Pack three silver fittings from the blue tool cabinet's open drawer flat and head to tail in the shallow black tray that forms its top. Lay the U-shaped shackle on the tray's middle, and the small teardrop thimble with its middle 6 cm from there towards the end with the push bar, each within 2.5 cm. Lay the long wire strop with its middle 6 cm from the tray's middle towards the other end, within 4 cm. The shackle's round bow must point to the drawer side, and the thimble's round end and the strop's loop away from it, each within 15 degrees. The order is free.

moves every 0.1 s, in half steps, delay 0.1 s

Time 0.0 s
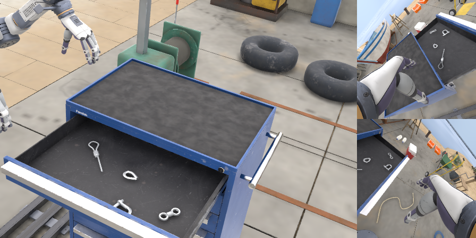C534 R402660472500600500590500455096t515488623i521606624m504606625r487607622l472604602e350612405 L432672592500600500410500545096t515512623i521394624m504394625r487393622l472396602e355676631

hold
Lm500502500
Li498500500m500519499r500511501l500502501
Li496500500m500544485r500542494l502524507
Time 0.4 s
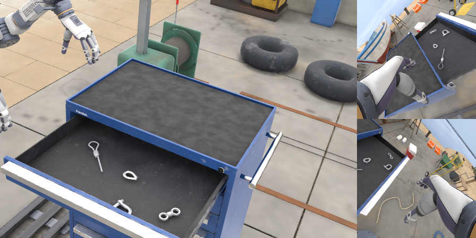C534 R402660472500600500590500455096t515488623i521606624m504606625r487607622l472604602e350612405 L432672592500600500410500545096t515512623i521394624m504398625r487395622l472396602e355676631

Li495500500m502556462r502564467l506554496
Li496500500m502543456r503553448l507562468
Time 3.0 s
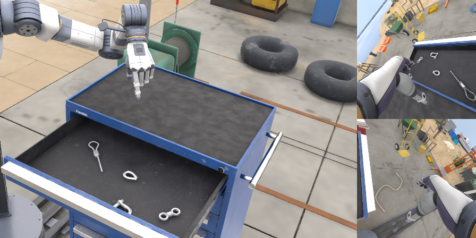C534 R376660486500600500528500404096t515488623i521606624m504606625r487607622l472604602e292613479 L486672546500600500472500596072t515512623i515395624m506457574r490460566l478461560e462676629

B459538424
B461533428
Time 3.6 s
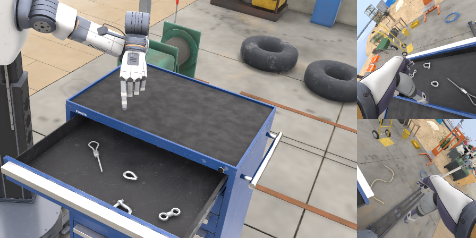C534 R358660506500600500500500400096t515488623i521606624m504606625r487607622l472604602e275613522 L479672532500600500500500600072t515512623i515395624m506457574r490460566l478461560e481676618

B478510463
B483507472
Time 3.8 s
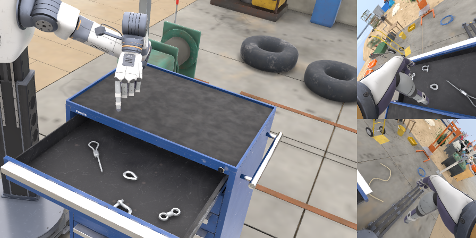C534 R354660510500600500494500400096t515488623i521606624m504606625r487607622l472604602e272612531 L477672529500600500506500600072t515512623i515395624m506457574r490460566l478461560e483676615

B489505480
B494503489
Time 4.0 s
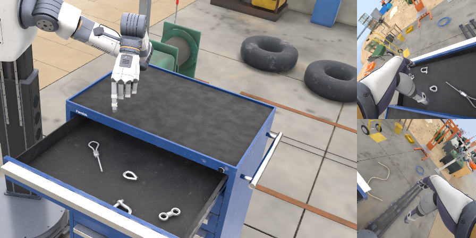C534 R352660513500600500491500400096t515488623i521606624m504606625r487607622l472604602e270612536 L475672528500600500509500600072t515512623i515395624m506457574r490460566l478461560e484676614

hold
hold
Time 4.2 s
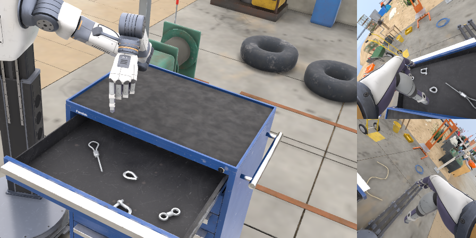C534 R351660513500600500490500400096t515488623i521606624m504606625r487607622l472604602e270612537 L475672528500600500510500600072t515512623i515395624m506457574r490460566l478461560e484676613

hold
hold
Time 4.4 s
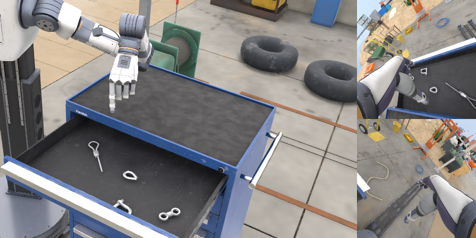C534 R351660512500600500490500400096t515488623i521606624m504606625r487607622l472604602e270612537 L475672527500600500510500600072t515512623i515395624m506457574r490460566l478461560e484676613

hold
hold
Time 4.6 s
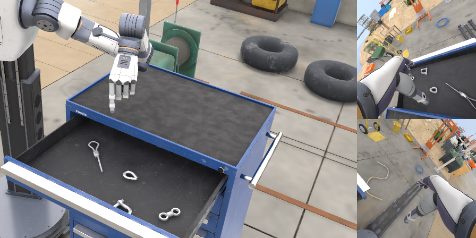C534 R351660513500600500490500400096t515488623i521606624m504606625r487607622l472604602e270612537 L475672528500600500510500600072t515512623i515395624m506457574r490460566l478461560e484676613

hold
hold
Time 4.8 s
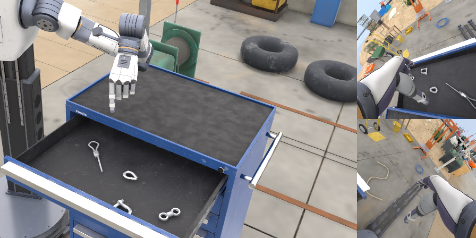C534 R351660513500600500490500400096t515488623i521606624m504606625r487607622l472604602e270612537 L475672528500600500510500600072t515512623i515395624m506457574r490460566l478461560e484676613

L505524482t500489501i500510501
L510548462
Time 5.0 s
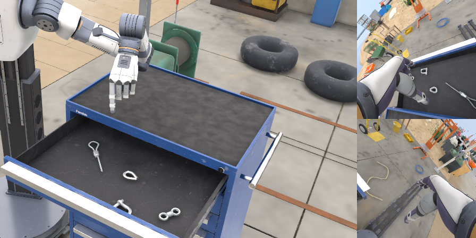C534 R351660513500600500490500400096t515488623i521606624m504606625r487607622l472604602e270612537 L475674526500600500510500600069t515510624i515397624m506457574r490460566l478461560e484676613

L516576441t500492501i500508501
L519592427i500504501
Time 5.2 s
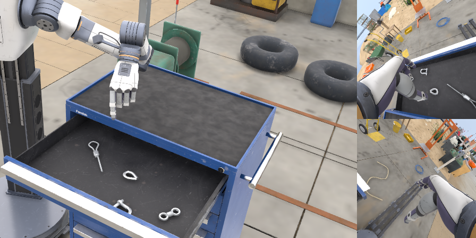C534 R351660513500600500490500400096t515488623i521606624m504606625r487607622l472604602e270612537 L477681521500600500510500600056t515502624i515404625m506457574r490460566l478461560e484676613

L521602421t500499500i500501500
L521600423498496498500
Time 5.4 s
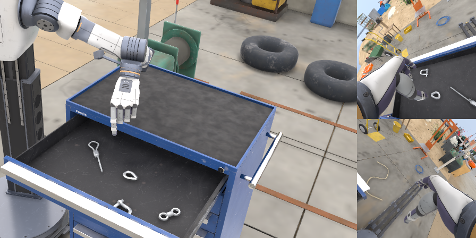C534 R351660513500600500490500400096t515488623i521606624m504606625r487607622l472604602e270612537 L479691513500600501510499600056t515502624i515406626m506457574r490460566l478461560e484676611

L517594427498476494500e511480474
L515584435499454488500e513476467
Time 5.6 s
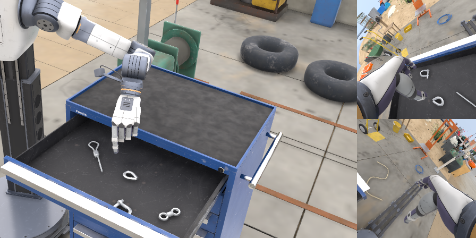C534 R351660513500600500490500400096t515488623i521606624m504606625r487607622l472604602e270612537 L481701506501600501504499600055t515501624i516406625m506457574r490460566l478461560e485674608

L512572441501438484500
L508560448501432484500
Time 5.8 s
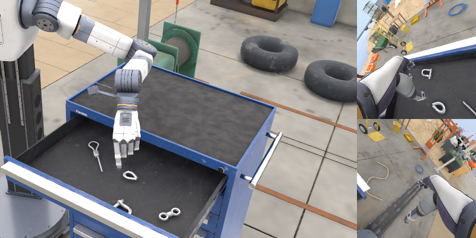C534 R351660513500600500490500400096t515488623i521606624m504606625r487607622l472604602e270613537 L482709500506600503483498599055t515501624i516405625m506457574r490460566l478461560e487671604

L506550456501436486500e507468428
L510542464501442486500e495496430
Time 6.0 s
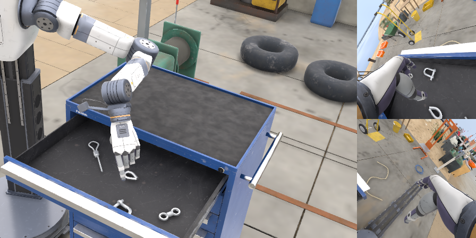C534 R351660513500600500490500400096t515488623i521606624m504606625r487607622l472604602e270612537 L483714495510599506461498592055t515501624i516405625m506457574r490460566l478461560e488667597

L513540465503446488500e469554429
L510550462505442488500e442596416
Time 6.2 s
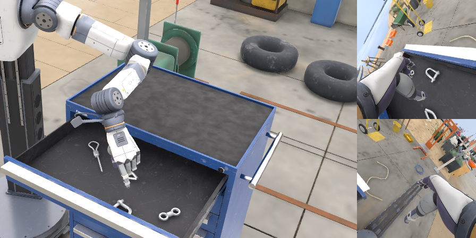C534 R351660513500600500490500400096t515488623i521606624m504606625r487607622l472604602e270612537 L485718492513599509444500583055t515501624i516405625m506457574r490460566l478461560e486671590

L506556456510442490500e428596405
L504550458508454492500
